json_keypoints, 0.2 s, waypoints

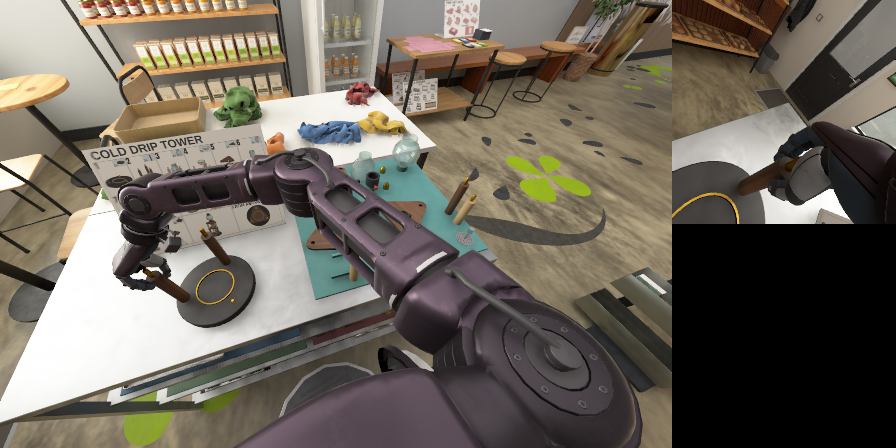R 470 203 956, 0 -1 -100, -14 99 -1, 19, tips 11 23 104, 20 54 105, 5 55 105, -8 34 54, -18 33 48. Base. Head -28 52. Camera 119 -37 1396, 55 -29 -78, -46 -89 0
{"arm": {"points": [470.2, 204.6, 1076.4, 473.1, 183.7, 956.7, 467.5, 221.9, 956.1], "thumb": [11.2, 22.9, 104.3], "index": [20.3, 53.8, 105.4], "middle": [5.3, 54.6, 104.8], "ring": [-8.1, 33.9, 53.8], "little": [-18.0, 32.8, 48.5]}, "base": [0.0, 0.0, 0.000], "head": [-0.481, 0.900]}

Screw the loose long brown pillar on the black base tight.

{"arm": {"points": [469.3, 204.1, 1077.1, 466.8, 191.8, 957.2, 472.2, 214.8, 957.1], "thumb": [14.4, 37.6, 100.4], "index": [18.2, 43.8, 102.4], "middle": [5.2, 47.6, 101.8], "ring": [-8.1, 33.9, 51.7], "little": [-17.0, 33.3, 47.3]}, "base": [0.0, 0.1, 0.000]}
